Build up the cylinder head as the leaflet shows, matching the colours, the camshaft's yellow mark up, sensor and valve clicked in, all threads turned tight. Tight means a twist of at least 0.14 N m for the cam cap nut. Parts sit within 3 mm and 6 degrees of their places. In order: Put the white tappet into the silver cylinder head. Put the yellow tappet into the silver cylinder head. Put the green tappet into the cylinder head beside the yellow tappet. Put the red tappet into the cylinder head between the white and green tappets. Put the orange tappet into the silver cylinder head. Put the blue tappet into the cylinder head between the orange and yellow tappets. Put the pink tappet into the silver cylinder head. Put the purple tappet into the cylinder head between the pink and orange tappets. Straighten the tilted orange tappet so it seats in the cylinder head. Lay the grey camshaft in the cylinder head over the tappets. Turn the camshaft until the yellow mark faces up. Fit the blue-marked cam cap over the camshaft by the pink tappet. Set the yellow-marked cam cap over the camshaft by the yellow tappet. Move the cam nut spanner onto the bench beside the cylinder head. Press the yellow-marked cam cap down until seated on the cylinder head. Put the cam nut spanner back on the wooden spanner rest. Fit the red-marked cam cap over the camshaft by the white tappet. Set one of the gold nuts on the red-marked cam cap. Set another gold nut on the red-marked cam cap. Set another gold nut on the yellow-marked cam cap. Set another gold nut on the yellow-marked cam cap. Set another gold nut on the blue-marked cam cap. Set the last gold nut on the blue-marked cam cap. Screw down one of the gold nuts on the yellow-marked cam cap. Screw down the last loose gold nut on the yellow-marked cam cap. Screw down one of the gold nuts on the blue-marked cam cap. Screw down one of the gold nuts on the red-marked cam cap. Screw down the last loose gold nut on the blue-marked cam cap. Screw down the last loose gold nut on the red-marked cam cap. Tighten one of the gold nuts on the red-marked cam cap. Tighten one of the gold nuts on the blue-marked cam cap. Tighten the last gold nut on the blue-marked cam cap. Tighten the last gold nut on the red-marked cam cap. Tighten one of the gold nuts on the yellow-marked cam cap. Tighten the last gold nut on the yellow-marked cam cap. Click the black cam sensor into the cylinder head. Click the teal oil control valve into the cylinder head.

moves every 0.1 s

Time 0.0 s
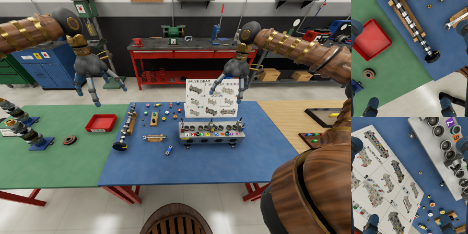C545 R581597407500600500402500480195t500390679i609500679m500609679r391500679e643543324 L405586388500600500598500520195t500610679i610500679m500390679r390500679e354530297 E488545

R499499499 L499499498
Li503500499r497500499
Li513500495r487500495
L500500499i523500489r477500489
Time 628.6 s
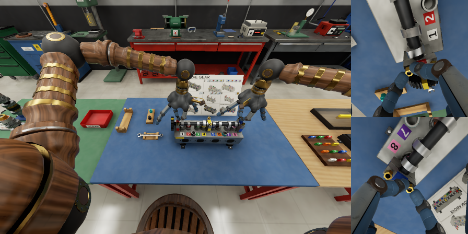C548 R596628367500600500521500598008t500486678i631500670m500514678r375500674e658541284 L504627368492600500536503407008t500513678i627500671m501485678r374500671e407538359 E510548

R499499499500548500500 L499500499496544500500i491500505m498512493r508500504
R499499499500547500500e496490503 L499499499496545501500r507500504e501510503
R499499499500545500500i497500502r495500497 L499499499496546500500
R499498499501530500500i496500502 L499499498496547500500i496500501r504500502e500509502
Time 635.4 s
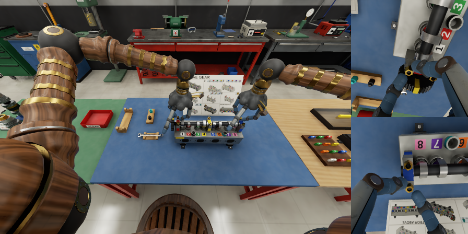C548 R596627367499600500428500569018t500481678i644500659m500519678r356500659e659548284 L504628368491600500584508447018t500519679i638500664m501481678r362500664e409533358 E510548

R499500499500470500500r499500499
Rr497500497 L498500499500500499500r495500496
L498500499
R498499499501500499500 Lm499499501
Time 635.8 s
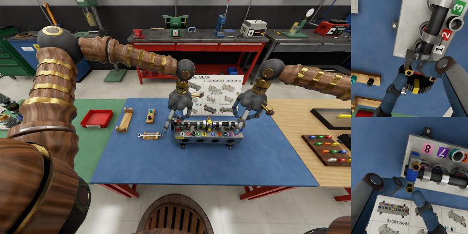C548 R596627367500600500416500555018t500481678i646500658m500519678r357500660e660549284 L504628368492600500585507447018t500519679i644500660m501482678r358500661e409533358 E510548

Li500500499m499498501r497500498
Rr496500496
Rm500499500r497500497 Lt500498500i503500497m499500501r497500497
R499499499500498500500t500504500m500496500 L499500499501494500500t500495500m499504501
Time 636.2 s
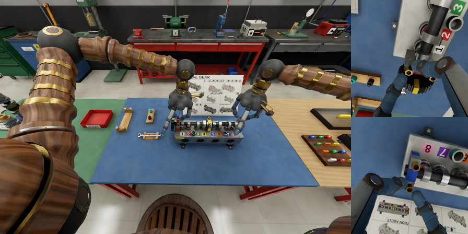C548 R596628367500600500416500554018t500481678i646500658m500519679r357500660e659549284 L504628368492600500585507448016t500518679i641500662m501482679r355500658e409533358 E510548

R499499500500495500500 L499500499501486500500t500495500
R499499500500495500500t500504500m500495500r497500497 L499500499501487500500t500495500m499505500
R499499499t500504500m500495500 L499499499501493500500t500499499m499502499e503497500
R499499499500504500500t500499500m500498500 L499499499500502500500t500496497i502500498m499506496r502500502
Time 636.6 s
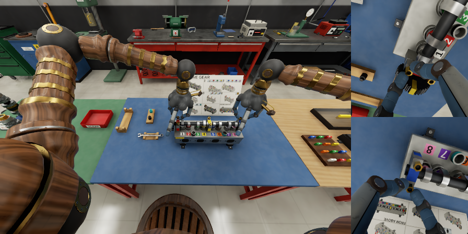C548 R596628367500600500413500550010t500485679i646500658m500515680r358500661e660549284 L504628368491600500592508461011t500515679i643500661m501485680r354500658e410532358 E510548

R499499499500512500500t500502498m500496497r497500497 L499500499499511500500t500493495i498500502m499511493r508500506
R498500499500525500500t500505496i496500503m500491494r500500499e497496504 L499500499498524500500i494500505m499509495
R499499499500538500500t500508496i492500507m500488493r504500503 L499499499497536500500i492500506m500510495r508500506
R499498499500546500500t500508496m500490494r506500505e497492503 L499499499496542500500i492500506m500511494r508500506e498512503
